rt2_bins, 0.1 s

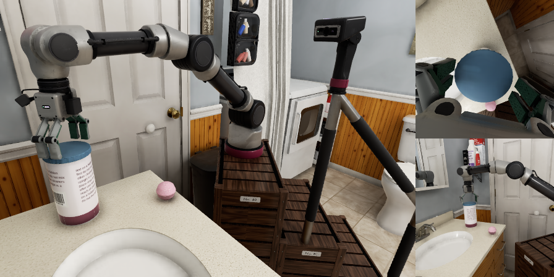R 758 446 209, 0 0 -100, 0 -100 0, 112. Camera 356 990 477, 7 -92 -38, -100 -8 3

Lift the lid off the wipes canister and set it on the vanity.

0 128 128 128 128 128 128 0
